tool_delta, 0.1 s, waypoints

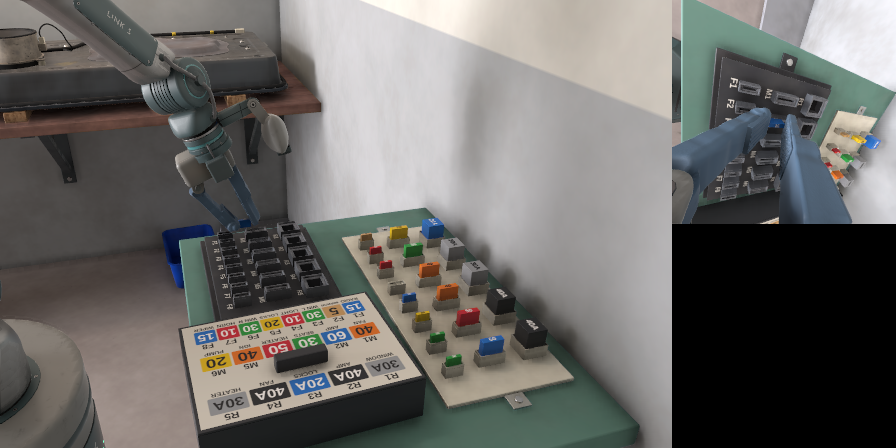R -147 456 903, 36 93 10, 89 -38 26, 18. Base. Camera 1336, 0 46 89, 100 0 0

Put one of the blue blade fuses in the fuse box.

R525472494501500501482 B500499500
